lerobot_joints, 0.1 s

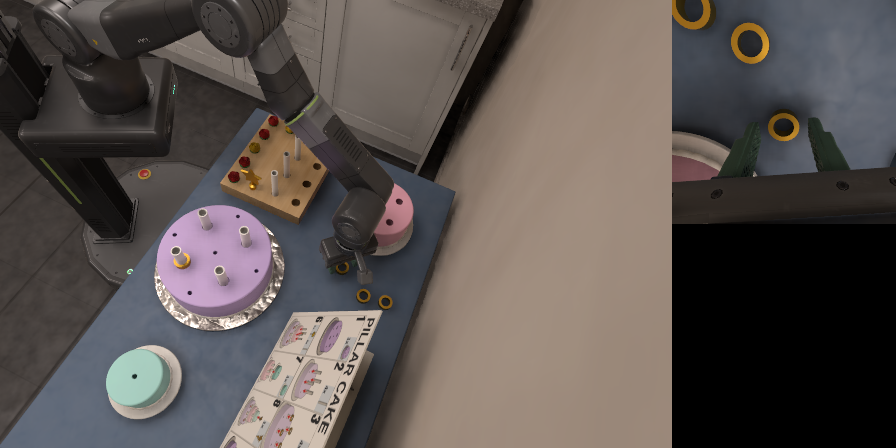R joints 34 70 56 0 54 41, 565 -418 27, 0 0 -100, -96 -27 0, 45. Torso joints 472. Base. Camera 427 -753 869, 14 46 -88, 99 -9 11
{"j1.pos": 33.9, "j2.pos": 70.3, "j3.pos": 55.7, "j4.pos": 0.0, "j5.pos": 53.7, "j6.pos": 40.6, "grip.pos": 41, "t1.pos": 471.5, "forward.pos": 0.0, "left.pos": 0.0, "turn_left.pos": 0.0}

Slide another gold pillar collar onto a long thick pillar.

{"j1.pos": 33.8, "j2.pos": 71.3, "j3.pos": 55.6, "j4.pos": 0.0, "j5.pos": 52.8, "j6.pos": 40.6, "grip.pos": 41, "t1.pos": 471.6, "forward.pos": 0.1, "left.pos": 0.2, "turn_left.pos": 0.0}
